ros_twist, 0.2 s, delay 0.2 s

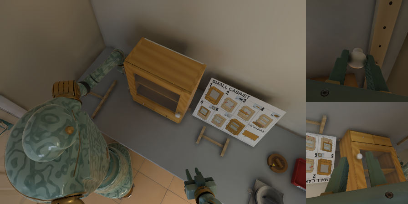R 534 -190 329, 2 66 -75, -100 5 2, 30. L 350 548 74, 29 9 -95, 73 63 28, 28. Base. Camera 363 -218 1181, 8 41 -91, 98 -20 -1

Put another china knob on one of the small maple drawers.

right_twist: {linear: {x: 0.000, y: 0.000, z: 0.000}, angular: {x: 0.00, y: 0.00, z: 0.00}}
right_gripper: {position: 0.030}
left_twist: {linear: {x: -0.174, y: -0.197, z: -0.017}, angular: {x: 1.00, y: 0.53, z: -0.20}}
left_gripper: {position: 0.000}
cmd_vel: {linear: {x: 0.000, y: 0.000}, angular: {z: 0.00}}
